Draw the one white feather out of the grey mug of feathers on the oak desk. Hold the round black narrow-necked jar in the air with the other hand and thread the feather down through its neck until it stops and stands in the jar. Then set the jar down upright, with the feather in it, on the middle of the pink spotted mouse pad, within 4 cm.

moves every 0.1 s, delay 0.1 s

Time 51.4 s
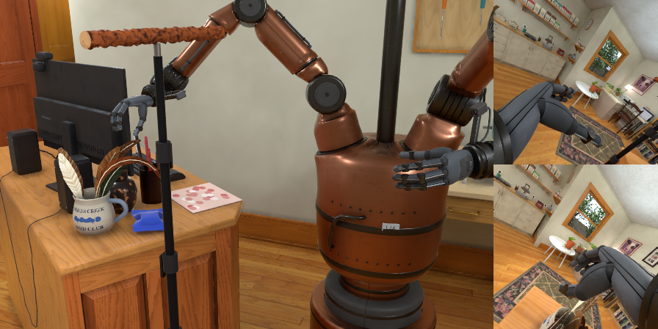C517 R420579566479588458427457446037t513515604i518564605m503564605r490565602e504502612 L566566451408511538538499592081t513510603i518411604m503411605r489410602e638510506

R479511494518501506500
R479511495518501506500
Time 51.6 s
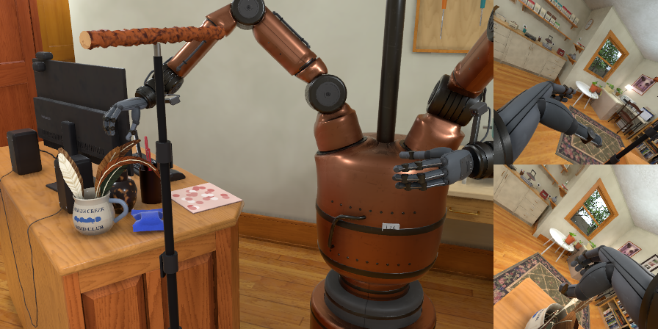C517 R415582565474592471429461441037t513515604i518564605m503565605r490565602e502503610 L566566451408511538538499592081t513510603i518411604m503411605r489410602e638510506

R479512495518501506500
R481513495518500506500
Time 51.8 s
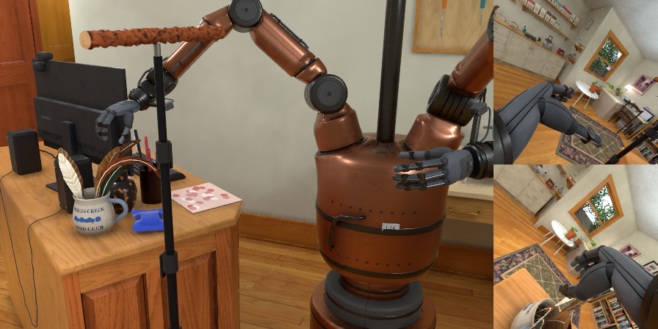C517 R410585565470594483430466437037t513515604i518564605m503565605r490565602e499505608 L566566451408511538538499592081t513510603i518411604m503411605r489410602e638510506

R481513496518500505500
R481513496518501505500
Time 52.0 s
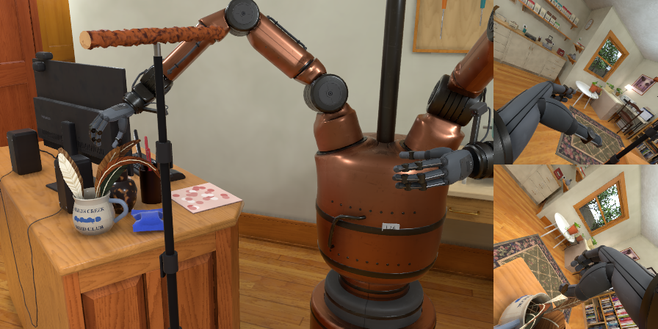C517 R406588564466594496432473432037t513515604i518564605m503565605r490565602e497508605 L566566451408511538538499592081t513510603i518411604m503411605r489410602e638510506

R482513496518501505500
R482513496518501504500e487517490
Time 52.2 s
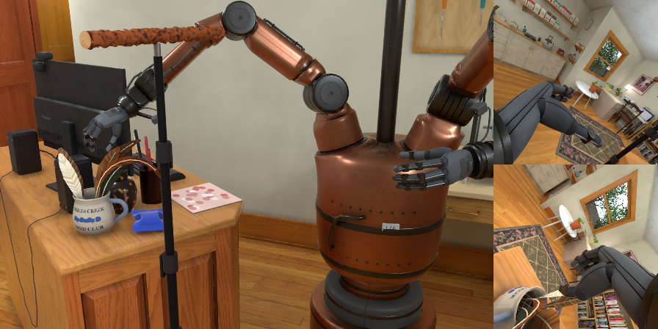C517 R402591564463592509432480429037t513515604i518564605m503565605r490565602e494511602 L566566451408511538538499592081t513510603i518411604m503411605r489410602e638510506

R483513497518500504500e486520495
R483514499519500503500
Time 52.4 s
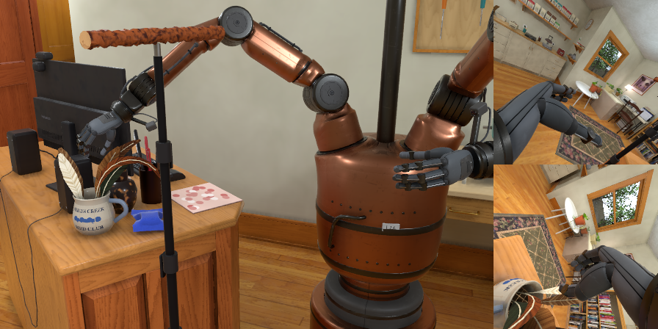C517 R398594563460589522433488427037t513515604i518564605m503565605r490565602e491515601 L566566451408511538538499592081t513510603i518411604m503411605r489410602e638510506

R484514498519500503500
R485515497518500503500
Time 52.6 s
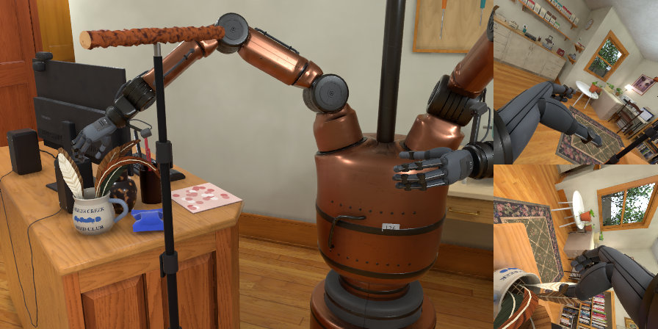C517 R394597563459584534433497426037t513515604i518564605m503565605r490565602e489520598 L566566451408511538538499592081t513510603i518411604m503411605r489410602e638510506

R485515498518500503500
R485515499519500502500
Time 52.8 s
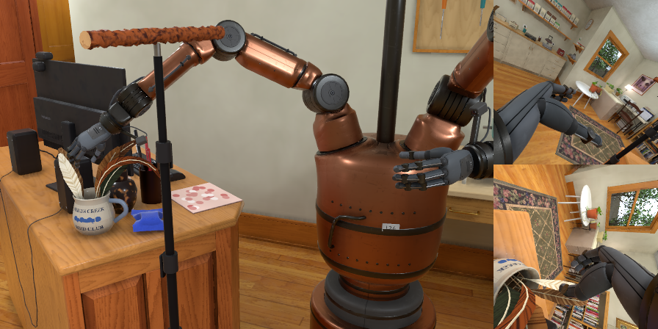C517 R391600563457578545433505426037t513515604i518564605m503565605r490565602e486525593 L566566451408511538538499592081t513510603i518411604m503411605r489410602e638510506

R486515499519500502500
R487516500519499502500
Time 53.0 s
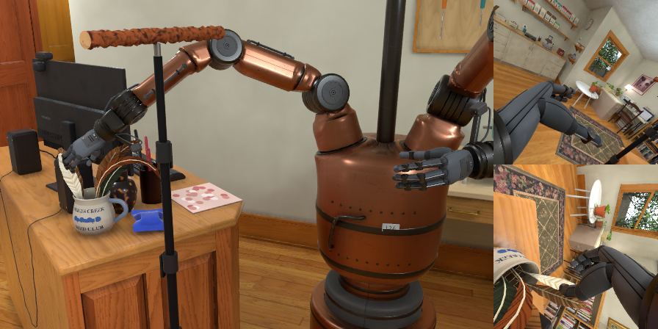C517 R388603563456570556433515428037t513515604i518564605m503565605r490565602e484531589 L566566451408511538538499592081t513510603i518411604m503411605r489410602e638510506

R490513500516499501500
R493510500512500500500
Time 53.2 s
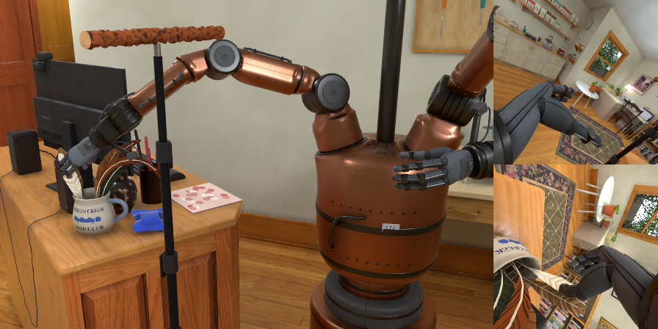C517 R386606564455563564433524430037t513515604i518564605m503565605r490565602e483537585 L566566451408511538538499592081t513510603i518411604m503411605r489410602e638510506

R495506500508500500500
hold
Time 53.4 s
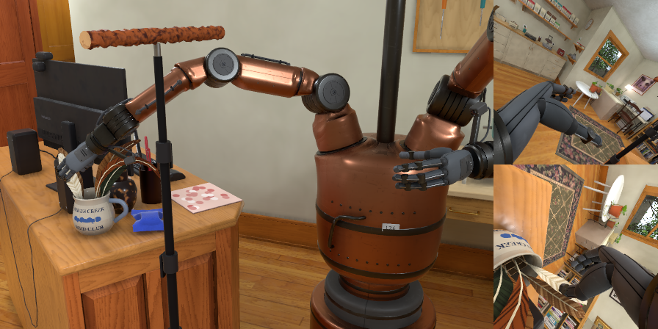C517 R384608564455558568433529431037t513515604i518564605m503565605r490565602e482541583 L566566451408511538538499592081t513510603i518411604m503411605r489410602e638510506

hold
hold
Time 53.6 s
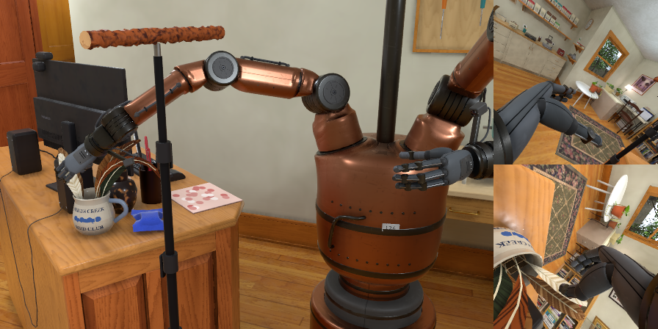C517 R384608564455558568433529432037t513515604i518564605m503565605r490565602e482541583 L566566451408511538538499592081t513510603i518411604m503411605r489410602e638510506

hold
R500503504500500501500
R499507508
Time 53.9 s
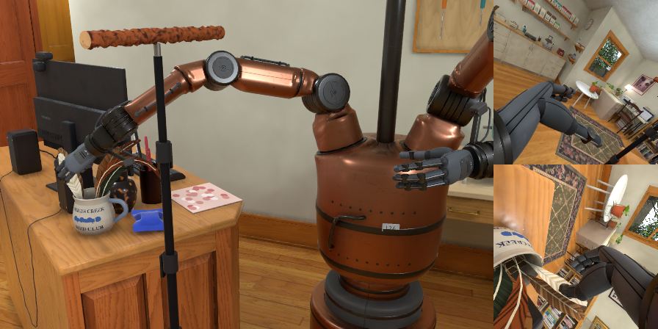C517 R384608564455558568433529431037t513515604i518564605m503565605r490565602e482541583 L566566451408511538538499592081t513510603i518411604m503411605r489410602e638510506

R496510512
R494512514
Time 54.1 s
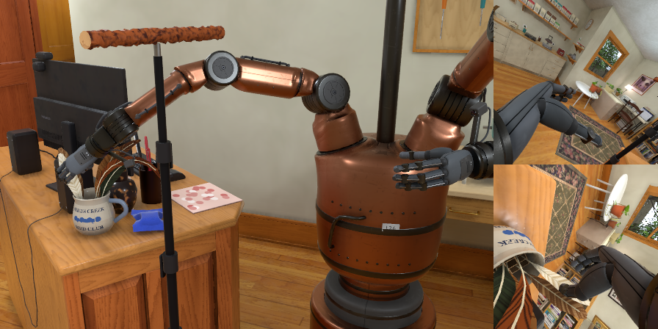C517 R384610566455557568433528431037t513515604i518564605m503565605r490565602e482542584 L566566451408511538538499592081t513510603i518411604m503411605r489410602e638510506

R493512515
R492510513
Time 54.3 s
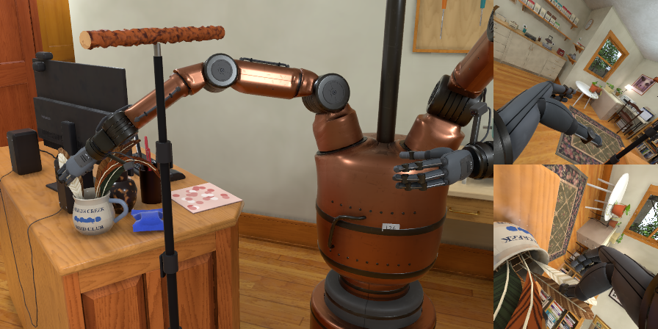C517 R382613569455557568433528432037t513515604i518564605m503565605r490565602e481545585 L566566451408511538538499592081t513510603i518411604m503411605r489410602e638510506

R494509511
R496506507
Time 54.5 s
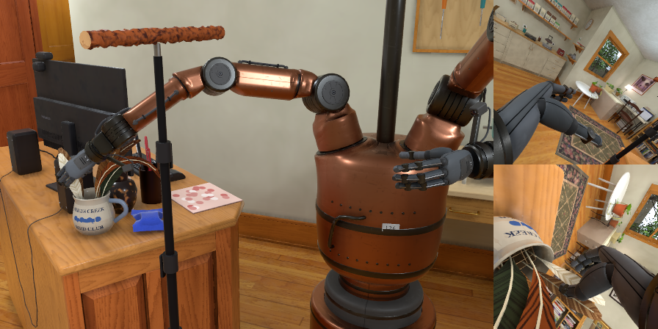C517 R381615572455557568433528432037t513515604i518564605m503565605r490565602e480547586 L566566451408511538538499592081t513510603i518411604m503411605r489410602e638510506

R498503504
R499500501
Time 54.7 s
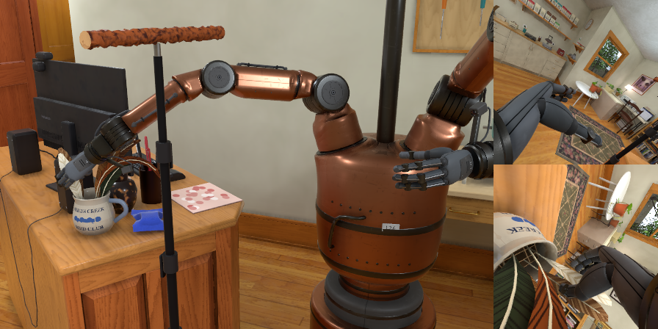C517 R380616573455557568433528432037t513515604i518564605m503565605r490565602e480548586 L566566451408511538538499592081t513510603i518411604m503411605r489410602e638510506

hold
hold
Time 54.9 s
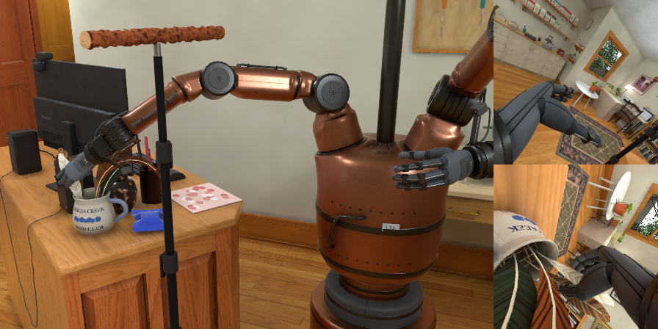C517 R380616573455557568433528432037t513515604i518564605m503565605r490565602e480548586 L566566451408511538538499592081t513510603i518411604m503411605r489410602e638510506

Rt500505500i500496500m500495500r500495500
hold
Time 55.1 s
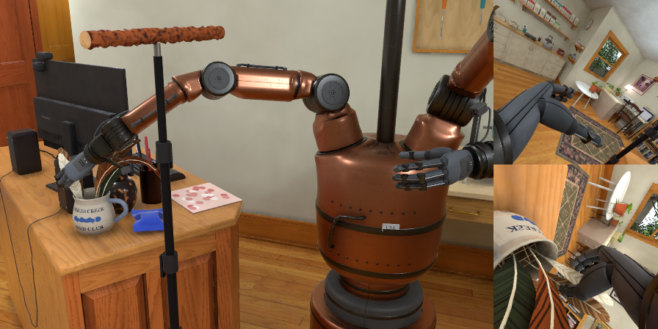C517 R380616573455557568433528432035t513516604i518563605m503564605r490564602e480548586 L566566451408511538538499592081t513510603i518411604m503411605r489410602e638510506

R500500500i500496500m500495500r500494500
Rt500503500i500496500m500495500r500494500
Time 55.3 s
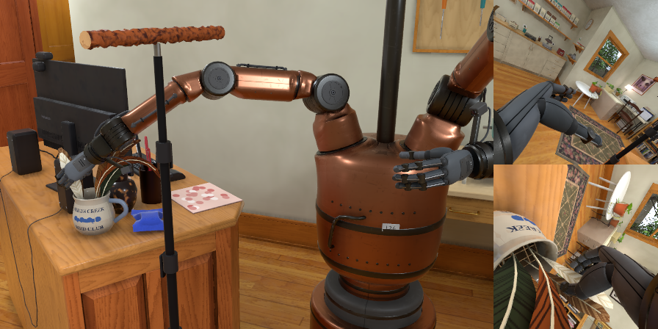C517 R380616573455557568433528432029t513519604i518560605m503560605r490560602e480549586 L566566451408511538538499592081t513510603i518411604m503411605r489410602e638510506

Rt500503500m500495500r500494500
Rt500503500i500496500m500495500r500494500
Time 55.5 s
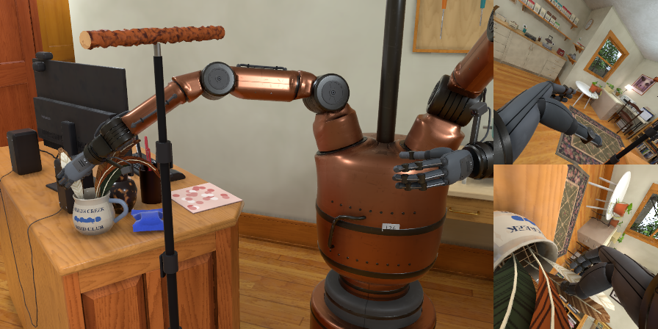C517 R380616573455557568433528432024t513520604i518558605m503557605r490556602e480549586 L566566451408511538538499592081t513510603i518411604m503411605r489410602e638510506

Rt500503500i500496500m500495500r500494500
Rt500503500i500496500m500495500r500494500
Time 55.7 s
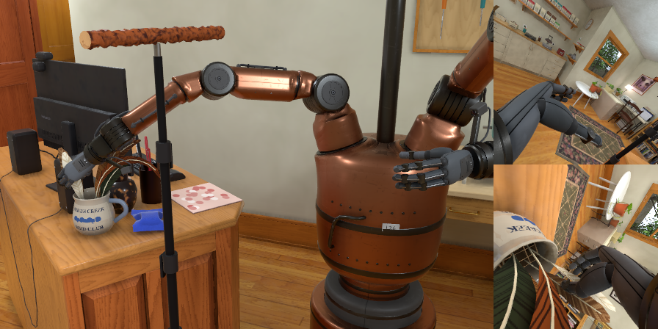C517 R380616573455557568433528432020t513522604i518555605m503554605r490552603e480549586 L566566451408511538538499592081t513510603i518411604m503411605r489410602e638510506

Rt500504500i500496500m500495500r500494500
Rt500504500i500496500m500495500r500494500
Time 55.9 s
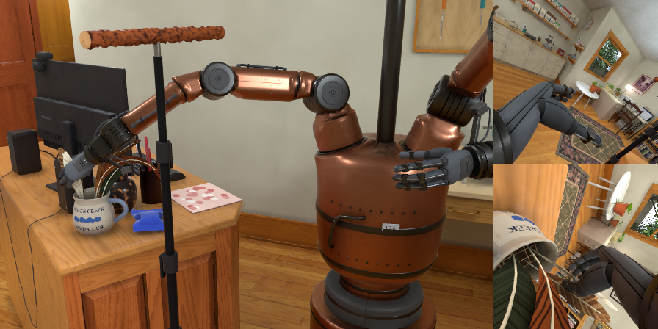C517 R380616573455557568433528432015t513524604i518553605m503551605r490549603e480549586 L566566451408511538538499592081t513510603i518411604m503411605r489410602e638510506

Rt500504500i500496500m500495500r500494500
Rt500504500i500496500m500495500
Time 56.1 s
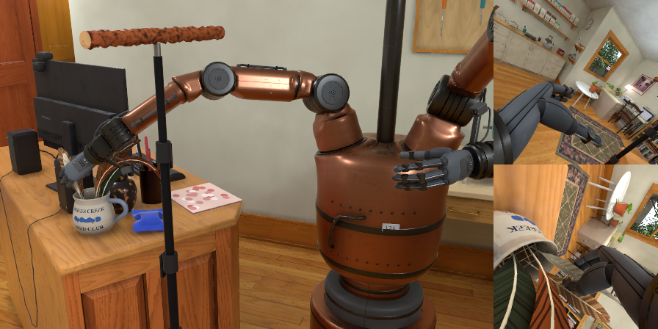C517 R380616573455557568433528432010t513526604i518550605m503548605r489545603e480549586 L566566451408511538538499592081t513510603i518411604m503411605r489410602e638510506

Rt500504500i500496500m500495500
Rt500504500i500496500m500496500
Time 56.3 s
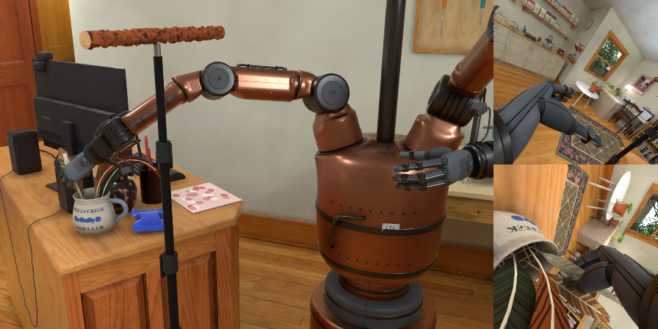C517 R380616573455557568433528432005t513529604i518548605m503545605r489543603e480549586 L566566451408511538538499592081t513510603i518411604m503411605r489410602e638510506

Rt500504500i500496500
Rt500504500i500495500
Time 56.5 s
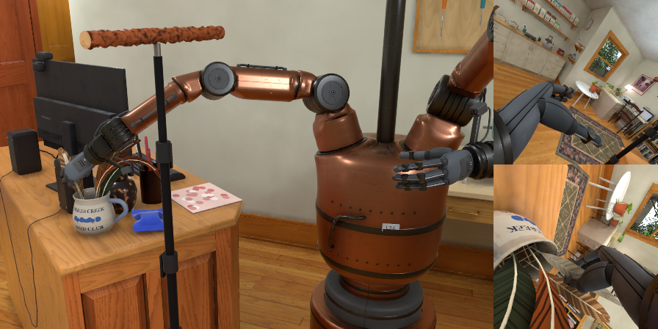C517 R380616573455557568433528432001t513531604i518546605m503543606r490543603e480549586 L566566451408511538538499592081t513510603i518411604m503411605r489410602e638510506

Rt500502499i500498500r500496500
Rt500507497i500497498m500497498
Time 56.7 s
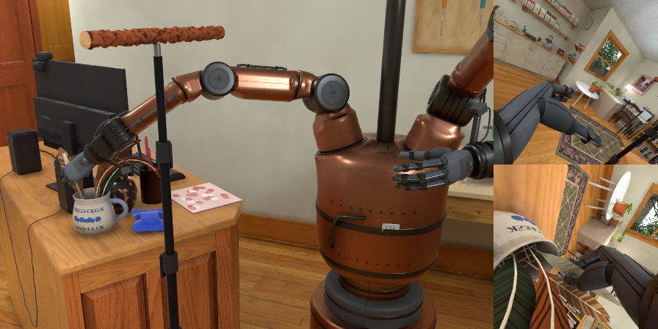C517 R380616573455557568433528432000t513531605i518545606m503543606r489542603e480549586 L566566451408511538538499592081t513510603i518411604m503411605r489410602e638510506

Rt501512495i499495497m500495497
Rt501514495i499494497r501497498
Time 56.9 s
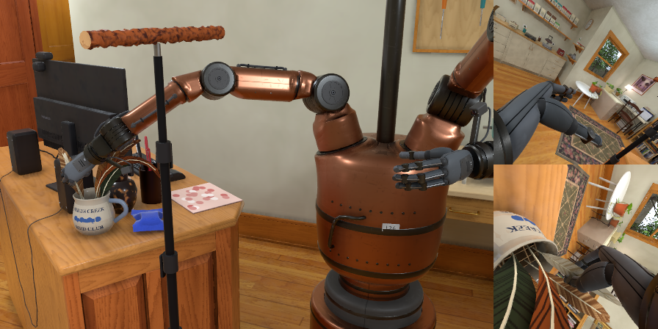C517 R380616573455557568433528432000t513532604i518544605m503542605r489540603e480549586 L566566451408511538538499592081t513510603i518411604m503411605r489410602e638510506

hold
hold
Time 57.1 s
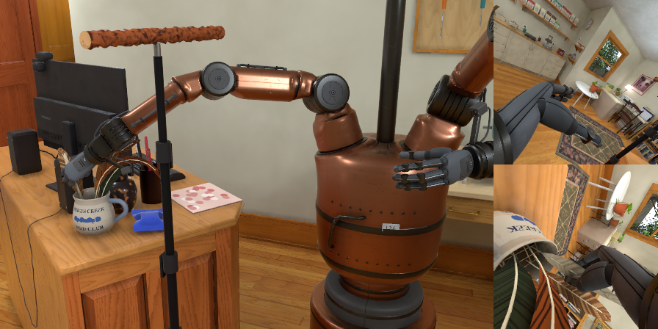C517 R380616573455557568433528432000t513533604i517544605m503542605r490540602e480549586 L566566451408511538538499592081t513510603i518411604m503411605r489410602e638510506

hold
Rr500498499
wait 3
R499490500 L497499503499502499500t500489501i500512501m500512500r500512500
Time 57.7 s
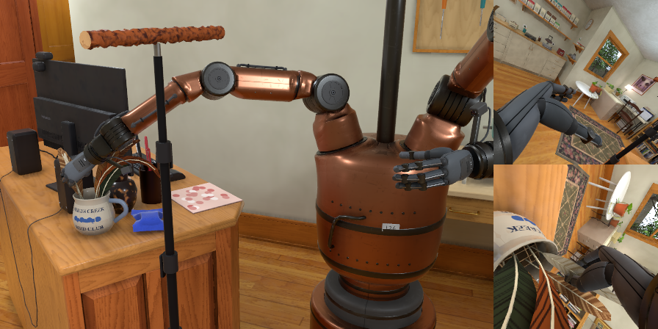C517 R380616573455558568433528432000t513533604i517544605m503542605r489540602e480549586 L566566451408511538538499592081t513510603i518411604m503411605r489410602e638510506

R497480499 L494499506498504498500
R496468498 L492499509497505498500t500487500i500512500m500512500r500511500
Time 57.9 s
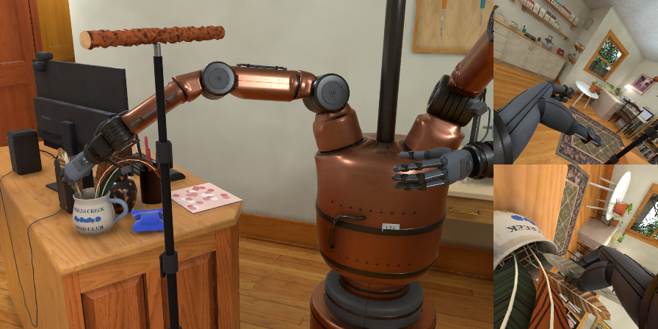C517 R379613573455558568433528432000t513533604i517545605m503542605r489539602e480547587 L565566452409512540540499592073t513504605i518419606m503417605r489417602e638510506

R496460498 L490499510496506498500t500489500i500511500m500512500r500512500
R495455498 L487499512496508497500t500488500i500511500m500512500r500512500
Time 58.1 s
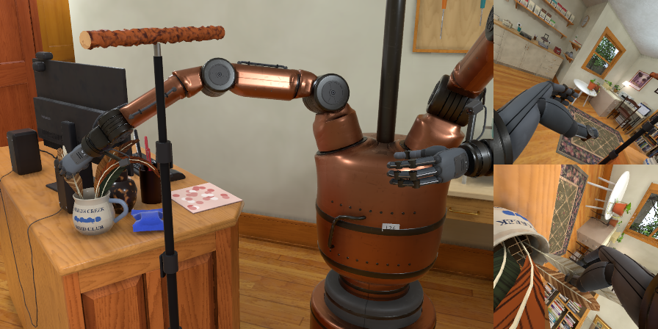C517 R378606572455558568433528431000t513533604i517545605m503542605r489539602e481543587 L564566454411515543544501590059t513497604i518425605m503424605r490423602e637509506

R495456498 L486499514496509496500t500489500i500505500m500503500r500507500
R498460497499498500500 L485499515495509496500t500496500i500503500m500504500r500503500
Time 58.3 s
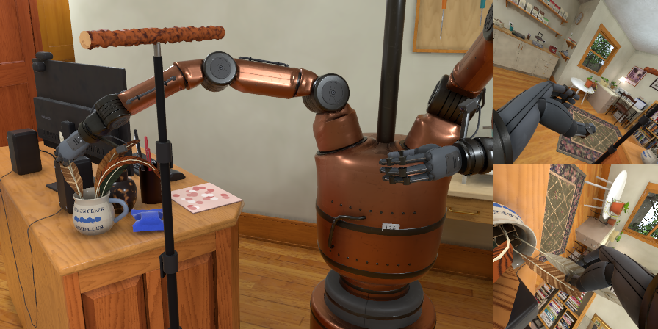C517 R377596572455558568433528431000t513533604i517545605m503542605r489539602e481541588 L561566457414518548549502587045t513490605i518433606m503432605r490432602e635509506

R502466494498495500500t500511496i500492497 L484499515495509496500t500491499i500506499m500504499r500502500
R511478491496491500500e506471517 L484499516495509496500t501479495i500514497m500509498
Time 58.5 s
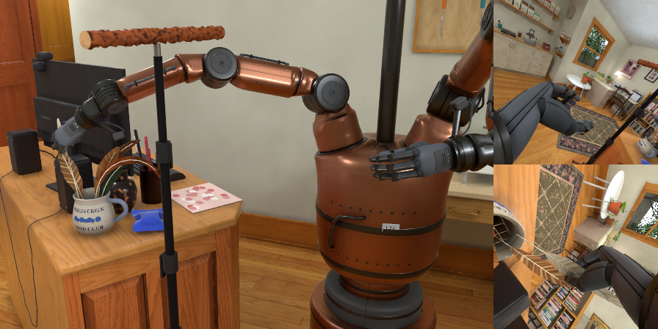C517 R377588571453558566435528430000t513533604i517545605m503542605r489539602e483536589 L557566460418523553555504583040t513486605i518434605m503433605r490433602e633509507

R519489487493487499500 L484499517496509496500t500502500i500499500m500501500r500501500
R524495485492484499500 L483499518496509496500m500498501
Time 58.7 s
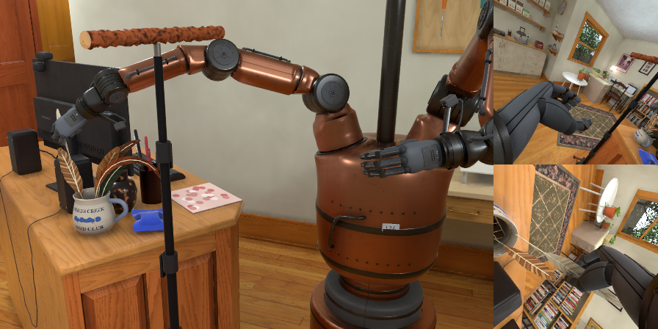C517 R380584568448561560440525424000t513533604i517545605m503542605r489539602e485529594 L554566464423527558561505579022t513475602i518442604m503438604r490434602e631508507

R527497485492483499500 L483499518495510497500
R529498485493483499500 L483498518495510497500
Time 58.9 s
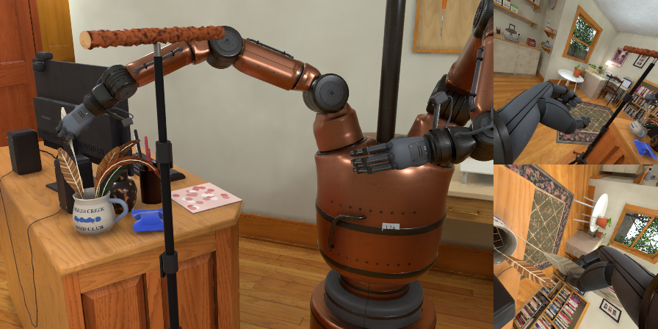C517 R385584565442564550451521415000t513533604i517545605m503542605r489539602e487522599 L550566468428531562566506575036t513484604i518436605m503435605r490434602e629508508

R530498485493483500500 L482498518496510497500
R532499486493483501500 L481498519496509497500
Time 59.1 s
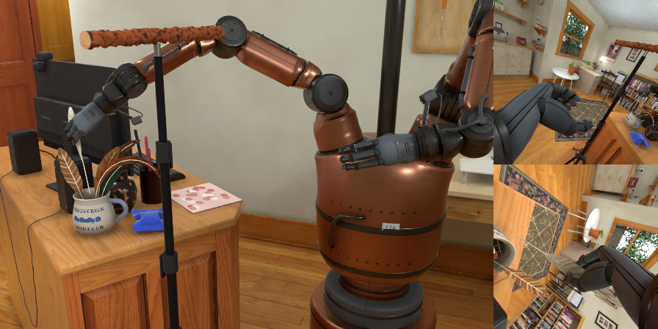C517 R391583561436567539462516409000t513533604i517545605m503542605r489539602e491516603 L547566472433535566572507569039t513487604i518434605m503435605r490434602e626507509

R533500486494483501500 L481499520496509497500
R535501487495483501500 L481499521496510497500
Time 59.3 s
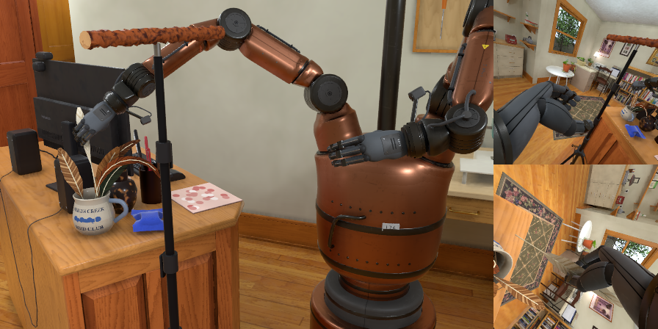C517 R398583557431568527474511404000t513533604i517545605m503542605r489539602e494512605 L543566476439538569577507564040t513487604i518434605m503435605r490434602e624507510

R536501488495482502500 L481499521497510497500
R538502488496482503500 L480499521497510497500
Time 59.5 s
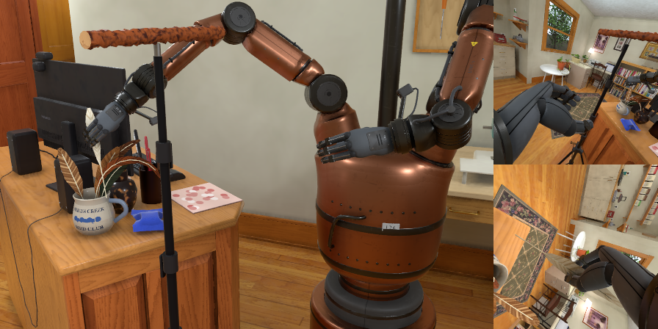C517 R405583554428567515487508401000t513533604i517545605m503542605r489539602e497508608 L539566481445542573582507557040t513487604i518434605m503435605r490434602e621507510

R540503489496483503500 L479499522497510497500
R541503490497483504500 L479499523497510498500
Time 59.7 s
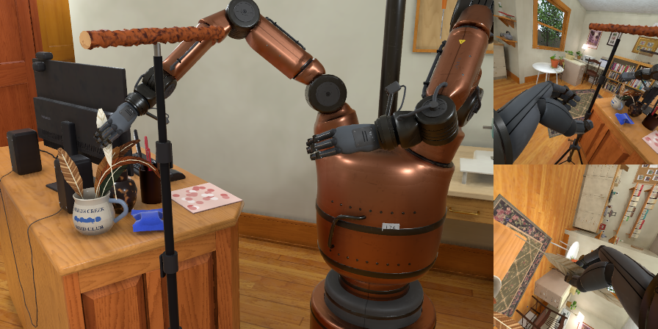C517 R414583551425566503500504400000t513533604i517545605m503542605r489539602e500505609 L534566485452545576586506551040t513487604i518434605m503435605r490434602e617507511

R542503492498482504500 L479499523497510498500
R543503492498482504500 L479499523497511498500
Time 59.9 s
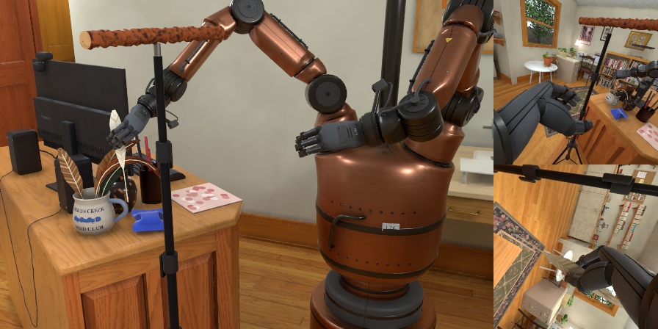C517 R423584549423563492513502401000t513533604i517545605m503542605r489539602e503502610 L530566490459547578590506544040t513487604i518434605m503435605r490434602e614508512

R544504492499482504500m501497499r500500501 L479499524498511499500
R545504494500482504500 L478499524498511499500
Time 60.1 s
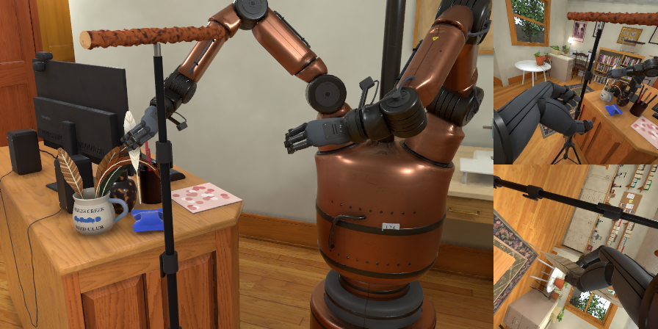C517 R432584547423561480526502403000t513533604i517545605m503542605r489539602e505500611 L526566496466549580593505536040t513487604i518434605m503435605r490434602e609509513

R545504495500482504500 L478499524498511499500
R546503495500482504500 L479499524499510500500
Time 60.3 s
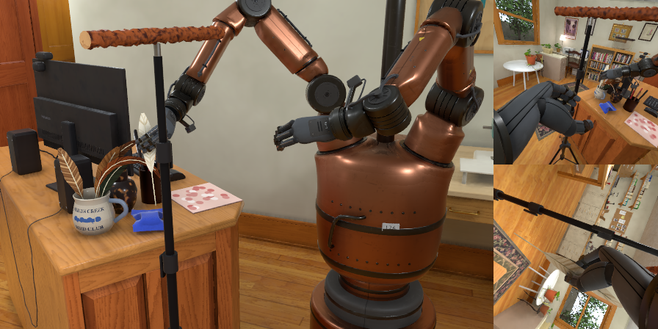C517 R442585545424558470539503408000t513533604i517545605m503542605r489540603e507498611 L521566501473551582596505528040t513487604i518434605m503435605r490434602e605510514

R546503496500482504500 L479500524499510500500
R546503496500482503500r500498499 L479500523500511500500
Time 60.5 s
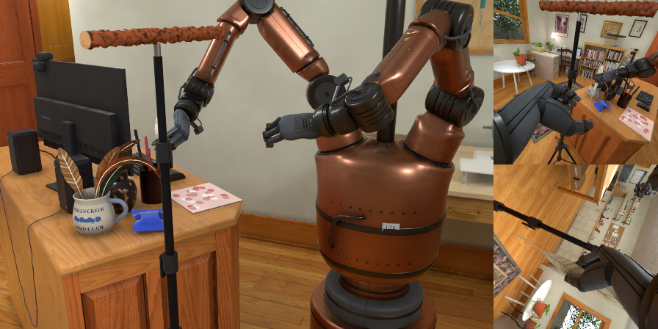C517 R452586544427555460551504414000t513533604i517545605m504542605r489540603e510496612 L517566506480551583598505521040t513487604i518434605m503435605r490434602e601512515

R546503497500482502500 L478500523500511501500
R545502497500481502500 L478500523500511501500
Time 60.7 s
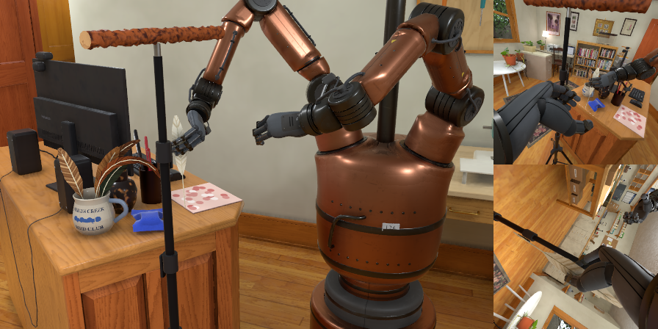C517 R462586543432554450562505421000t513533604i517545605m504542605r489539603e512495612 L512566511487551585599505512040t513487604i518434605m503435605r490434602e596515516

R544502498499481502500 L480500522500511501500
R543501498498482501500 L480499522500511502500
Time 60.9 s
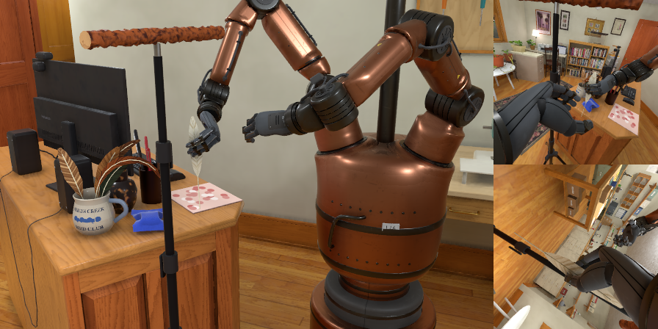C517 R472587542439552441572507431000t513533604i517545605m504542605r489539603e513494612 L508566516494551586600506504040t513487604i518434605m503435605r490434602e591519517

R542501498498482501500 L480499521500510502500
R541500497498482500500 L483500519500509502500
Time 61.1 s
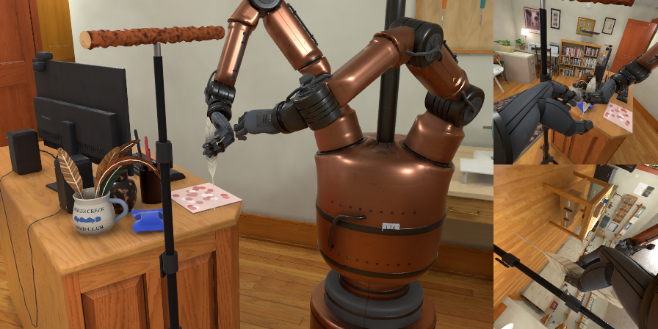C517 R482587542447551432581506441000t513533604i517545605m504542605r489539603e514494612 L503566521500551586600508495040t513487604i518434605m503435605r490434602e586523519

R539499497497482500500 L486501515500508501500
R531499498497485500500 L488500512500506501500
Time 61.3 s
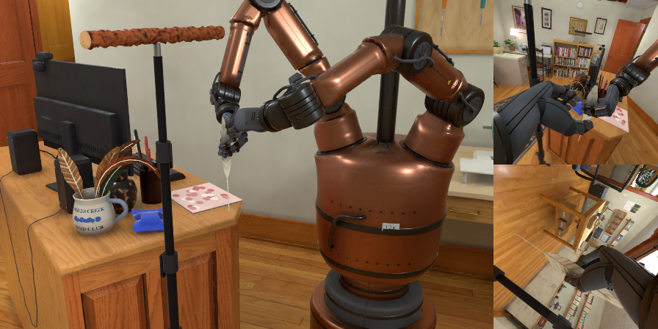C517 R491587541456550425588505452000t513533604i517545605m504542605r489539603e514493611 L500566525505551586599509489040t513487604i518434605m503435605r490434602e583527520

R521499499497490499500 L490499510501505501500
R511499499498495499500 L494499506501503501500
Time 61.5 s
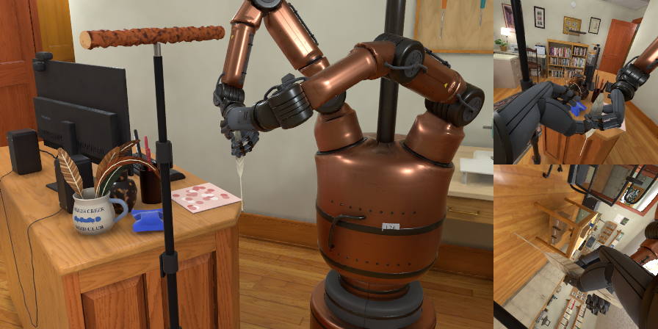C517 R498587540464548420592504461000t513533604i517545605m504542605r489539603e513494611 L498566527509551585598509484040t513487604i518434605m503435605r490434602e580531521

hold
R501499500500499500500
